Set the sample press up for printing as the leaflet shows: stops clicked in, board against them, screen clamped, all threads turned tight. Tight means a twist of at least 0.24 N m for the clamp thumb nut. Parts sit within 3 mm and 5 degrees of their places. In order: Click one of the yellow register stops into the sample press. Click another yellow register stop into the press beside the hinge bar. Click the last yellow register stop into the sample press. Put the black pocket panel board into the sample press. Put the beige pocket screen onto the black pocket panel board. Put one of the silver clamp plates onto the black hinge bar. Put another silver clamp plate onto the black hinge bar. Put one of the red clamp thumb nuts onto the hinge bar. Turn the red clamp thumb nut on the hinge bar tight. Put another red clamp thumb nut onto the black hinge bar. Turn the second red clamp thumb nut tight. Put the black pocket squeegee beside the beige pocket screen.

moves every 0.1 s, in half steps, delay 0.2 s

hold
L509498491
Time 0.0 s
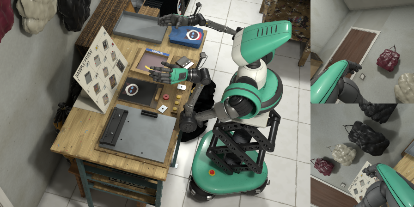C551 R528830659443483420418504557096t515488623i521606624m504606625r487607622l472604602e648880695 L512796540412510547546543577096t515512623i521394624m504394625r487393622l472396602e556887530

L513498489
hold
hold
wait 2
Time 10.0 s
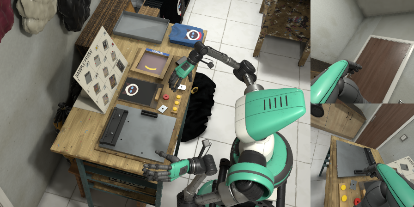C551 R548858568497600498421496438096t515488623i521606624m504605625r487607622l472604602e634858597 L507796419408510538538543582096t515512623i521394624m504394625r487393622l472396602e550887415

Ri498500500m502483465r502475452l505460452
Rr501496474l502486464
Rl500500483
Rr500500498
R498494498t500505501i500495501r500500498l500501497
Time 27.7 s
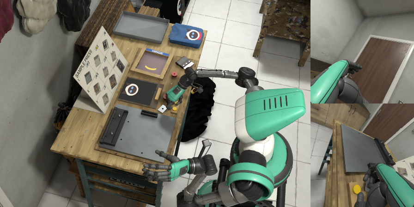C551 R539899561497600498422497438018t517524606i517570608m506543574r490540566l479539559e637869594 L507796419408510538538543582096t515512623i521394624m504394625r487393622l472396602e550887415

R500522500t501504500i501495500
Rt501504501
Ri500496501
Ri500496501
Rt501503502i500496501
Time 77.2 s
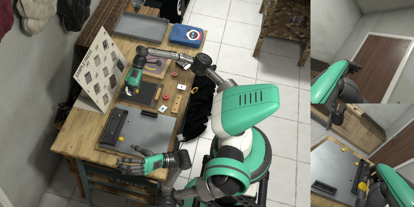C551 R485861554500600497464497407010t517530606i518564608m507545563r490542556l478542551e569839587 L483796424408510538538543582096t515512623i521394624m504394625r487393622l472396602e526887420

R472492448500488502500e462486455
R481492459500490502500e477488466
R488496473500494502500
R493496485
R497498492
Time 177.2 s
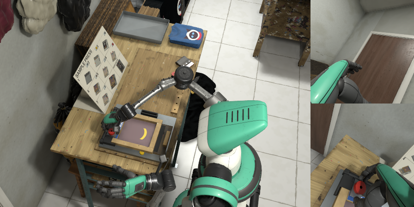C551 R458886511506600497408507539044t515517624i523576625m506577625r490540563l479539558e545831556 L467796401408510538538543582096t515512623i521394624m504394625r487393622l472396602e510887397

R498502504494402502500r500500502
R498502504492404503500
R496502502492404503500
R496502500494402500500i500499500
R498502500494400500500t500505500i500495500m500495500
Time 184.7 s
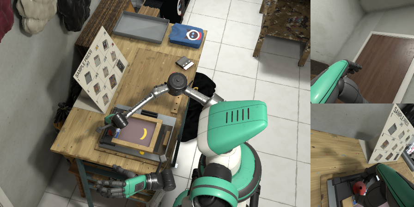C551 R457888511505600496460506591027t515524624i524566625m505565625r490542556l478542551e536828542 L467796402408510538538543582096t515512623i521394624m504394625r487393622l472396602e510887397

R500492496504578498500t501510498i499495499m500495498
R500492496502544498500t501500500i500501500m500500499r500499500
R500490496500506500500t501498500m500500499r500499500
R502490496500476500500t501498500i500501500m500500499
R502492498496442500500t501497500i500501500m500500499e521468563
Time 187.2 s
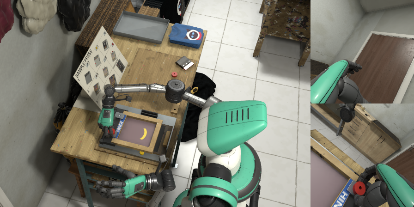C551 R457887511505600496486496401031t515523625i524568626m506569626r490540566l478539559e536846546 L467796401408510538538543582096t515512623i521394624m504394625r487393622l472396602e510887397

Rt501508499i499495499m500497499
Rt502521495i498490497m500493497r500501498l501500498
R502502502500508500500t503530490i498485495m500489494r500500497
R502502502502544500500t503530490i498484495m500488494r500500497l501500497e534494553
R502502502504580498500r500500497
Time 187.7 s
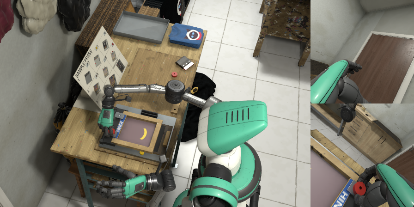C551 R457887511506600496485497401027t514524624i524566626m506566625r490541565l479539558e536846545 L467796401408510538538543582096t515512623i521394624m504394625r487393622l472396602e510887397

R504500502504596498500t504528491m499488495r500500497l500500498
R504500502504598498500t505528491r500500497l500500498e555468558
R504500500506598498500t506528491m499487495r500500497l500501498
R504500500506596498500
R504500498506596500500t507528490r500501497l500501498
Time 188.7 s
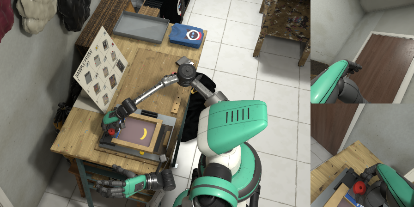C551 R457888512505600495403506521026t515525624i525566626m506566625r490541557l478541552e549830559 L467796402408510538538543582096t515512623i521394624m504394625r487393622l472396602e511887397

R500496494508608495500r499501499
R500496494508610495500e444502402
R500496494508610495500
R498494496506608496500
R498494496506598498500t504521494i498489497m500492497
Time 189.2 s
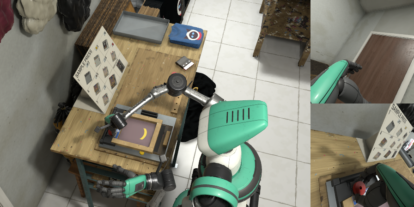C551 R457888511505600496465506594026t515525624i525566626m506566625r490542556l478542551e535827540 L467796402408510538538543582096t515512623i521394624m504394625r487393622l472396602e511887397

R498492496504568498500t502506499i499497499m500497499
R498490496502532500500t501499500i500501500m500500499
R500490496500496500500t501498500i500501500m500500499
R500490498498466502500t501498500i500501500m500500499e511474537
R500494500496432502500t501497500i500501500m500501500e524462572
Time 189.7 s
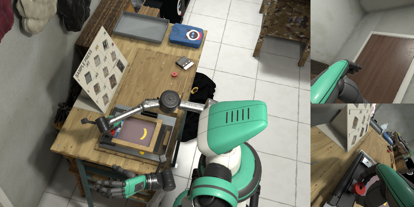C551 R457888511506600496524502597030t514523624i525568626m506568626r490542556l478542551e527834519 L467796401408510538538543582096t515512623i521394624m504394625r487393622l472396602e510887397

R502498500494406502500t500495500i500506500m500505500r500499502l500499501
R502500500494396500500t500494500i499508499m500508499r500499504l500499504
R502500500494394500500t500497500m501508499l500499503e550484594
R502500500492394503500i499502499m500503500r500499506l501499505
R504500500492396503500m500499500e555506584
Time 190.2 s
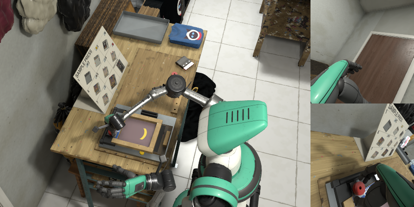C551 R457887511506600496461506592041t515519624i524574626m506574625r490541558l478541552e534827537 L467796401408510538538543582096t515512623i521394624m504394625r487393622l472396602e510887397

R502500502492396503500i500499500r500499505l500500503
R502500502492396503500m500499500r500500502l500500502e549520562
R500502502492398503500r500500502
R498500502494402504500
R498502504494406504500l501500501
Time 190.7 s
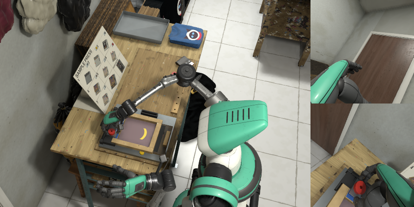C551 R458887511507600497401507510044t515517624i524576625m506576625r490540565l478540558e548829558 L467796402408510538538543582096t515512623i521394624m504394625r487393622l472396602e511887397

R498502502492410503500
R496502502492406501500e477558486
R496502500494400500500l500499501
R498502500494398500500t500505500i500496500m500496500
R498500498494400502500
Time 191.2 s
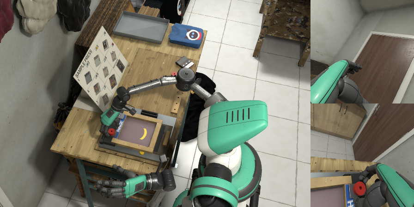C551 R457887512506600497429502430044t515517624i524576625m506576625r490540566l479540559e549841561 L468796402408510538538543582096t515512623i521394624m504394625r487393622l472396602e510887397

R500502498494420502500t500505500i500496500m500496500
R502506498496458500500t500504500i500496500m500496500
R502506500t500499500i500496500m500496500
Ri500496500m500496500
R500502500502500500500i500496500m500496500
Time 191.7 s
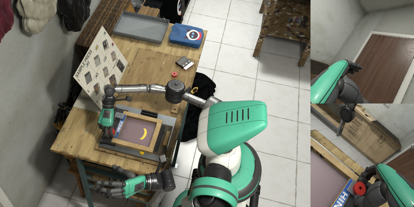C551 R457887511506600495486496401033t515522625i524570625m506570625r490540566l479539560e536847546 L467796401408510538538543582096t515512623i521394624m504394625r487393622l472396602e510887397

Ri500496500m500496500
Rt501509498m500497499r500500499l500500499
Rt502520495i499493498m500493497r500500497l501500497
R500500502500504500500t503530491i498488496m500489495
R500500502502536500500t503527492r500500497l501501497
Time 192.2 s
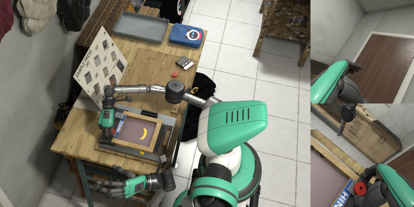C551 R457888511506600496486497401030t515521624i524567625m506566625r490540566l478539560e536847545 L467796401408510538538543582096t515512623i521394624m504394625r487393622l472396602e510887397

R502500500504574498500i498486496m499487495r500500497l501501497e554492576
R504498502504594498500t502519495i499490497m499491497
R504498500504598498500t502522494i498488497m500490497r500500497l500500498
R504498500504598500500t503526492i498487496m500488496l500500498
R504498500506596500500t504527492i498486496m500487495r500501497l500500498e528454524
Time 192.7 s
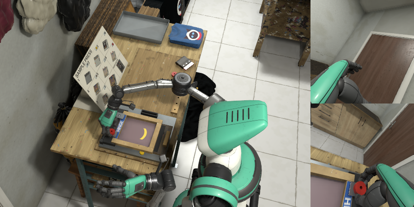C551 R457888511506600496445500417027t514524624i524566625m506566624r490540561l479540555e545845557 L467796401408510538538543582096t515512623i521394624m504394625r487393622l472396602e511887397

R504498498506596498500l500501498
R504498498506596496500r500501498
R504498496506598498500e478462472
R504498496506604498500
R504496496508608495500t505527491r500501499l500501499e451468438
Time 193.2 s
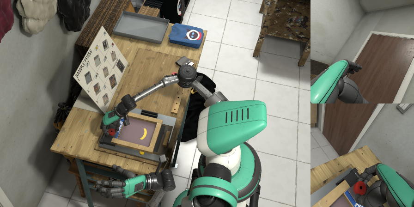C551 R457888511506600496400506499027t513525624i524566625m506567625r490541557l478541552e550836562 L467796402408510538538543582096t515512623i521394624m504394625r487393622l472396602e510887397

R502496496508608495500
R500496496508608495500
R500494496508610495500t505527491r499501499e442496402
R500494496508610495500
R498494494506608496500
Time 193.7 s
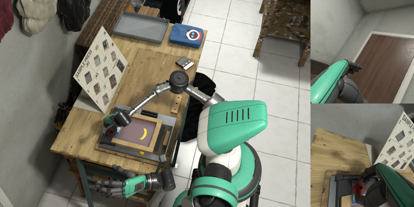C551 R457888511505600495444507582027t514525624i524566625m506566625r490542556l478542551e539830547 L467796402408510538538543582096t515512623i521394624m504394625r487393622l472396602e510887397

R498492496506602498500t504522493i498488496m499489496r500501500
R500492496504574498500t502508498i499496499m500496498r501500500
R500490496502540498500t501499500i500501500m500500499r500499500
R500488496500504500500t501499500i500501500m500500499
R500488498500472500500t501498500i500501500m500500499e508480525
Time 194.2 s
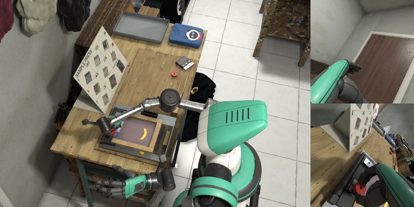C551 R457889511505600496519503598028t514525624i524567625m506567625r490543556l478542551e528835522 L467796402408510538538543582096t515512623i521394624m504394625r487393622l472396602e510887397

R502492500498438500500t500497500i500501500m500500499r500501500e521470567
R502498500494410500500t500495500i500504500m500503500r500500501l500500501e536464593
R502500500492398503500t500494500i500507500m500507500r500499502l500499504
R502500500494394502500t501496500i499506500m501508500r500499506l500499503
R502500500494394502500i499503500m500504500r500499504l501498505
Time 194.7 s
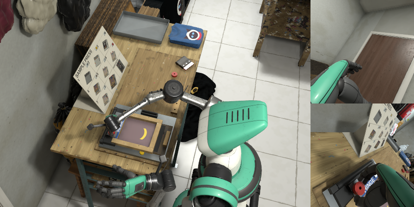C551 R457887511506600496474505596037t514520624i524572626m506572625r490542557l478542551e531830532 L467796401408510538538543582096t515512623i521394624m504394625r487393622l472396602e510887397

R502500500494394502500t501500500m500500501l500500503e555504584
R504502500492394503500i500499500m500498500r500500502l500500503
R502500502492396503500t500501500r500500502
R500502502492400503500r500500502e542530551
R498502502494402502500r500500502l501500501
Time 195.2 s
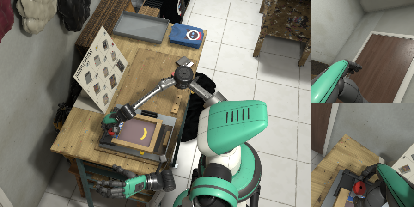C551 R458887511506600496406507532044t515517624i524576626m506576625r490541562l478540557e545830555 L467796401408510538538543582096t515512623i521394624m504394625r487393622l472396602e510887397

R498502502494404502500r500500502
R498500504492406503500r500500502
R498502504492404503500r500500502l500499501
R498502502492402503500
R496502500494400500500t500505500i500494500m500495500e450528446
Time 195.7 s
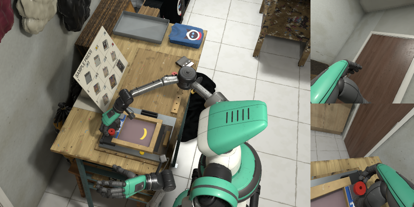C551 R457887512506600497416503446043t515518624i524576626m507576625r490540565l479540559e550839562 L467796401408510538538543582096t515512623i521394624m504394625r487393622l472396602e510887397

R496500498494402500500
R498500498494414502500i500494500m500495500
R502506498496450502500t500504500i500494500m500495500
R502506500500482500500i500494500m500495500
R502504502t500499500i500494500m500495500
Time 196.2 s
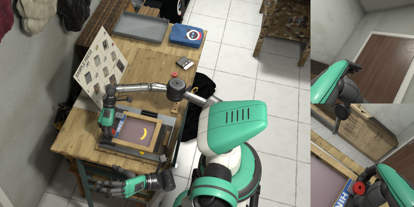C551 R457887511505600495483496402033t515522624i524569626m507570625r490540566l478539559e538846548 L467796401408510538538543582096t515512623i521394624m504394625r487393622l472396602e510887397

Rt500502500i500497499m500499500
Rt501513497i499492497m500495498r500500498l501500499
Rt502525493i498488496m499491496r500500497l501500497
R500502502502514500500t503530490i498485495m499488495
R500502502504550498500t503528491r500500497l501500497e537496555
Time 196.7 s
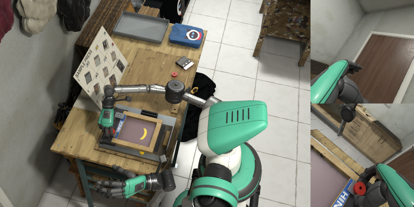C551 R457888511506600496486497401028t515523624i524566625m507566625r490540565l479539559e536846545 L467796401408510538538543582096t515512623i521394624m504394625r487393622l472396602e510887397

R502500502504582498500i498484495r500500497
R504500502504596500500m500488496l501501498
R504500500504598500500t504528491r500500497l500500498e555468556
R504500500504598498500
R504500500504596498500t505528491r500501497l500500498
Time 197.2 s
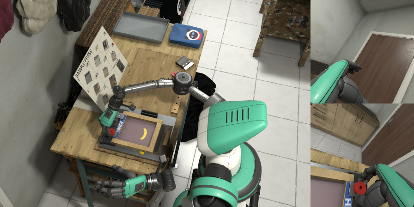C551 R457888511506600497440501420026t514525624i525566625m506566624r490540561l479540555e546845558 L467796401408510538538543582096t515512623i521394624m504394625r487393622l472396602e510887397

R504500498504596498500e504452498
R504500498506596498500
R504498496506600496500t506528491r500501498l500501499
R504498496506604496500e460468451
R502498496508608495500
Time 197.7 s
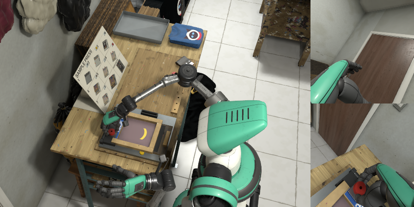C551 R457888512505600495400506504026t513525624i525566625m507566625r490541558l479540552e550833561 L467796402408510538538543582096t515512623i521394624m504394625r487393622l472396602e510887397

R502498496508610495500t506528490r499501499l500501499e441480418
R502496494508610495500
R500496494508610495500
R498496494506608496500e450514398
R498494496506606496500
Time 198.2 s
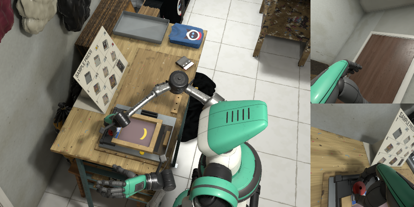C551 R457888511505600496449506586026t515524624i525566625m507566625r490542556l478542551e538828545 L467796402408510538538543582096t515512623i521394624m504394625r487393622l472396602e511887397

R498494496506594498500t504519495i498490497m499492497
R498492496504564498500t501505499i499498499m500498499
R500492496502530500500t501499500i500501500m500500499
R500490496500494500500t501498500i500501500m500500499
R500490498498462500500t501498500i500501500m500500499
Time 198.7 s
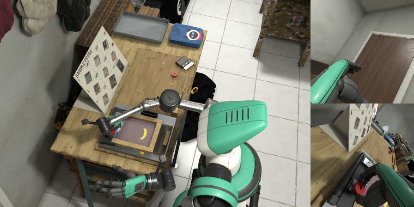C551 R457888511506600496523502597029t513524624i525567625m506568626r490542556l478542551e527835521 L467796401408510538538543582096t515512623i521394624m504394625r487393622l472396602e510887397

R500494500496430502500t500497500i500501500m500501500e526462574
R502498500494406502500t500494500i500506500m500505500r500499502l500499501
R504500500494396500500i499507500m500508500r501497503l501497503
R502500500494394500500t501497500r500499506l501498505
R502500500492394503500i499502500m500502500r500499504e553496590
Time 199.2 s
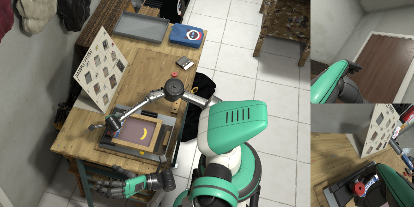C551 R457887511506600497469505595039t514519624i525572626m506572625r490542557l478541551e532829533 L467796401408510538538543582096t515512623i521394624m504394625r487393622l472396602e510887397

R502500500492394503500r500500503l500500502
R502500502492396503500t500501500r500500502l500500502
R502502502492396503500r500500502e551526564
R500502502492400503500r500500502
R498502502494404502500r500500502l500500502
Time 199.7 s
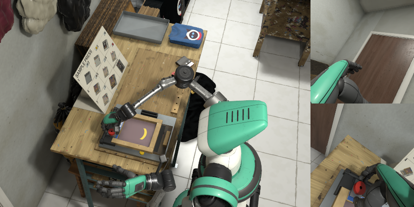C551 R458887511506600496404507527044t515517624i524576626m506576625r490540563l478539557e545830555 L467796401408510538538543582096t515512623i521394624m504394625r487393622l472396602e510887397

R498502504494406502500r500500502
R498500504492408503500r500500502
R496500502492406503500l501500501
R498502500492400503500t500501500i500498500m500499500
R498502500494398500500t500505500i500494500m500495500
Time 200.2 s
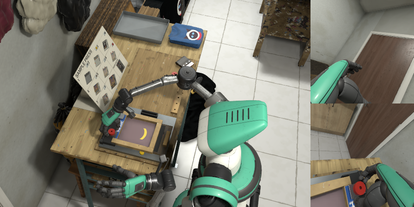C551 R457887511506600497413504450043t515518624i524576626m506576625r490540565l478539559e550839562 L467796401408510538538543582096t515512623i521394624m504394625r487393622l472396602e510887397

R498502500494400500500m500495500
R500502498496424502500t500504500i500494500m500495500
R502506498498462500500t500504500i500499500m500495500
R502506500t500499500m500495500
Rm500495500
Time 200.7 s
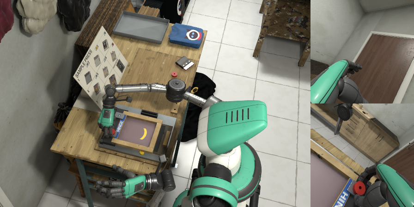C551 R457887511505600496484497401033t515522624i524569626m506570625r490540566l479539559e537847547 L467796401408510538538543582096t515512623i521394624m504394625r487393622l472396602e510887397

R500502500500500500500t500504499i500496499m500498499
Rt501515497i499491498m500494497r500500498l500500498
Rt502524494i499487497m500490496r500500497
R502500500502520500500t501521495i499491498r500500497l501500497
R502500500504558498500r500500497
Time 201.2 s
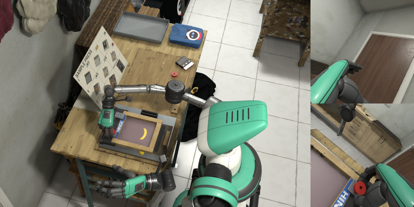C551 R457888511506600496486497401028t515524624i524567625m506567625r490540565l479539558e536847545 L467796401408510538538543582096t515512623i521394624m504394625r487393622l472396602e510887397

R502500502504586498500t502520495r500500497l501501497
R502500502504598498500t503521494i498491498r500500497e564478571
R502500500504602500500t504524493i498489497m499489496r500500497l500500498
R504500498504600500500t504526491i498488496m499487495r500500497l500500498
R504500498504596498500t504528491i498487496l500500498
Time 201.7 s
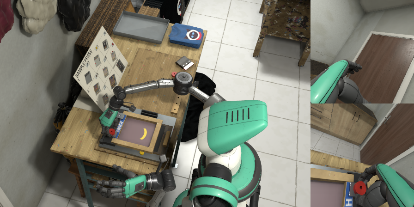C551 R457888512506600496437501423027t514524624i524567625m507567625r490540561l479540555e546845559 L467796402408510538538543582096t515512623i521394624m504394625r487393622l472396602e510887397

R502498498506596496500r500501498l500501498e500456494
R502498498506598496500
R502498498508602497500
R502498498508604497500r499501499l500501499e456470447
R502496498508604495500
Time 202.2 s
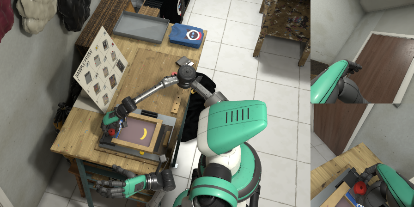C551 R457888511506600495401506511027t514525624i524566625m506567625r491541557l479541552e550835561 L467796402408510538538543582096t515512623i521394624m504394625r487393622l472396602e510887397

R502496498508604495500e443480420
R500496496508606495500r500502499
R500494496508606495500
R500494496506606496500
R500494496506600496500t503521494i499491498m500490497e460520397
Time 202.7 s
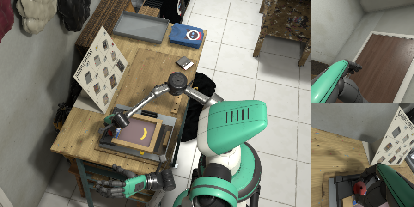C551 R457889511505600496452506588027t514525624i524566625m506567625r490542556l478542551e537831544 L467796402408510538538543582096t515512623i521394624m504394625r487393622l472396602e510887397

R500492496504570498500t501507498i500497499m500496499
R502490496504536498500t501499500i500501500m500500499r500499500
R502490498500500498500t501498500m500500499
R502490498498470500500t500497500i499501500m500500499
R502494498496436502500t500497500i499501500m500501500
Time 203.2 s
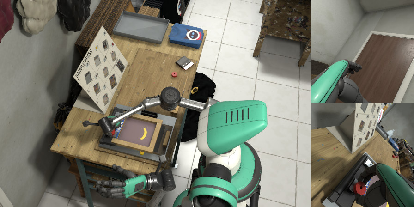C551 R457888511506600496512503599030t514524624i524568625m506570626r490542556l478541551e528835524 L467796402408510538538543582096t515512623i521394624m504394625r487393622l472396602e510887397

R502498500496412502500t500494500i500505500m500505500r500500501l500499501e535474583
R502498500494402502500t500494500i500508500m500507500r500499502l501497503
R502500500494400500500t501496500m500507500r500499506l500498505
R502500500494398500500t501499500i500502500m500502500r500499504e553502584
R502502502494398502500m500499500l500500502
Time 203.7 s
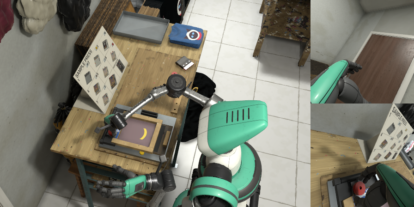C551 R457887511506600496446506584043t514518624i524576625m506576625r490541558l479539553e535830541 L467796401408510538538543582096t515512623i521394624m504394625r487393622l472396602e511887397

R502500504492400503500r500500502l500501503
R502500504492400503500e547522556
R500500504494400502500r500500502
R498502502494402502500r500500502l501500501
R498502502492406503500r500500502
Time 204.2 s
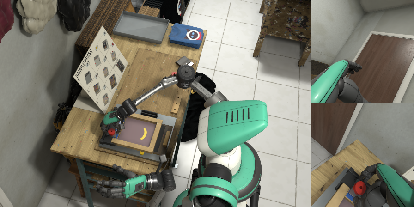C551 R458887511507600497401507515044t515517624i524576625m506576625r490541563l478540558e548833559 L467796401408510538538543582096t515512623i521394624m504394625r487393622l472396602e510887397

R498502504492406503500r500500502
R496500502492402503500l500499501
R496502500492400501500t500501500i500498500m500498500
R498502500494400502500t500505500i500495500m500495500e443520438
R498500500494400502500i500495500m500495500
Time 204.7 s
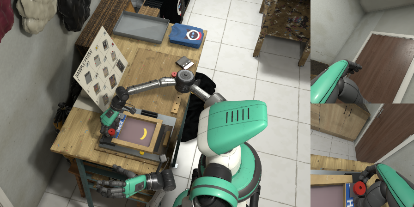C551 R457887512506600497433501426044t515517624i524576625m506576625r490541565l479539559e548844561 L468796402408510538538543582096t515512623i521394624m504394625r487393622l472396602e510887397

R500500498496430502500t500504500i500495500m500495500
R502508498t500504500i500495500m500495500
Ri500495500m500495500
Rt500499500i500495500m500495500
Rt500505499i499497499m500497499
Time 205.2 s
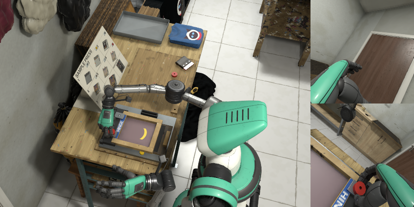C551 R457888511505600496485497401031t515523624i524569626m506568626r490541566l478539560e536847546 L467796401408510538538543582096t515512623i521394624m504394625r487393622l472396602e510887397

Rt501516497i499493498m500493497r500500498l501501498
R500502502500502500500t502526492i498488496m500488494r500500497
R500500502502530498500t503533488i498483495m499484493l501500497
R500500500504568498500i498483494r500500497l500500498e552496570
R502500502504592500500t503533487i497482494m499482493r500500497l500500498
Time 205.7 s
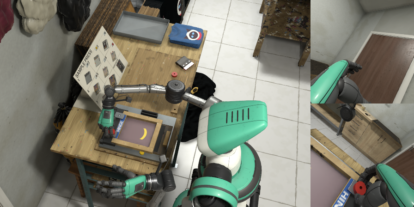C551 R457888511506600496483497402027t515525624i524567625m506567625r490541563l479540558e536847546 L467796401408510538538543582096t515512623i521394624m504394625r487393622l472396602e510887397

R502500502504598500500l500500498
R502500500504598498500r500500497l501501498e544462543
R502500500504598498500
R502500500506596498500r500501497l500501498
R504498500506596498500
